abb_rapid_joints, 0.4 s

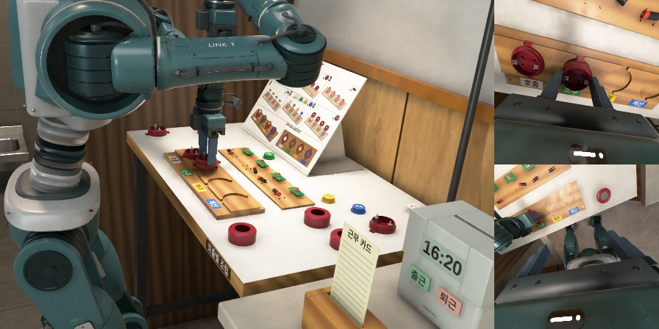R joints 92 6 -63 112 -77 114 -71, 288 19 331, 0 0 -100, 0 -100 0, 110. L joints 75 62 -101 129 68 -76 81, 319 227 54, 0 0 -100, 18 -98 0, 51. Torso joints 464. Base. Camera 40 -1090 575, 26 89 -37, 96 -26 7
T_ROB_R: MoveAbsJ [92.3,5.9,-62.7,111.9,-76.8,114.4,-70.6], vmax, fine, tool0;
T_ROB_R: g_MoveTo 110.0;
T_ROB_L: MoveAbsJ [74.8,62.0,-101.4,129.4,68.0,-75.9,81.4], vmax, fine, tool0;
T_ROB_L: g_MoveTo 50.9;
Set_torso [464.1];
Set_base [0.0,0.0,0.0];

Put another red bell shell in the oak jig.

T_ROB_L: MoveAbsJ [74.0,61.9,-101.7,128.8,67.2,-75.2,81.1], vmax, fine, tool0;
T_ROB_L: g_MoveTo 42.9;
Set_base [0.1,0.0,0.0];
